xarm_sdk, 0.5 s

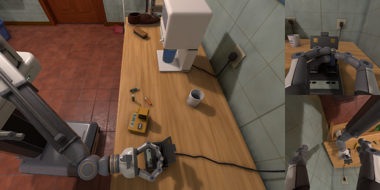R 439 -253 288, 23 -5 -97, 9 100 -3, 126, tips 0 -75 146, 12 74 147, -12 74 147. L 812 -175 81, 99 16 0, 16 -99 -1, 8, tips 0 13 129, 12 -12 130, -12 -11 130. Camera 738 -251 589, -2 56 -83, 100 6 2
right.set_servo_cartesian([438.9, -252.7, 287.8, -178.2, 13.7, 175.2])
right.set_gripper_position(850)
right.move_thumb(0.0, -74.9, 145.6)
right.move_index(11.5, 73.6, 146.7)
right.move_middle(-11.5, 73.6, 146.7)
left.set_servo_cartesian([811.6, -175.2, 81.4, -106.6, -89.3, -64.1])
left.set_gripper_position(52)
left.move_thumb(0.0, 13.4, 129.2)
left.move_index(11.5, -11.6, 130.2)
left.move_middle(-11.5, -11.4, 130.0)

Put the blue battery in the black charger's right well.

right.set_servo_cartesian([438.8, -252.6, 287.8, -178.2, 13.7, 175.2])
left.set_servo_cartesian([811.7, -175.1, 67.6, -108.3, -89.3, -62.5])
left.set_gripper_position(0)
left.move_thumb(0.0, 8.6, 126.8)
left.move_index(11.5, -8.2, 128.5)
left.move_middle(-11.5, -7.2, 127.4)
